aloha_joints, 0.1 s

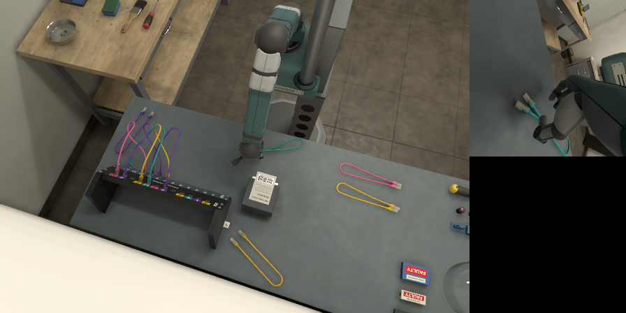R joints -91 49 96 70 145, 49 415 870, -35 -5 -94, 47 -87 -13, 24, tips 16 20 106, 17 74 107, 6 44 74. Torso joints 674. Base. Camera -76 933 2090, 16 -34 -93, -95 -30 -5
[-1.581, 0.853, 1.672, 1.213, 2.526, 0.25, 0.016, 0.020, 0.106, 0.017, 0.074, 0.107, 0.006, 0.044, 0.074, 0.674, 0.000, 0.000, 0.000]

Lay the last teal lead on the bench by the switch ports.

[-1.571, 0.885, 1.624, 1.231, 2.525, 0.25, 0.016, 0.019, 0.106, 0.017, 0.074, 0.108, 0.006, 0.044, 0.074, 0.674, 0.000, 0.000, 0.000]
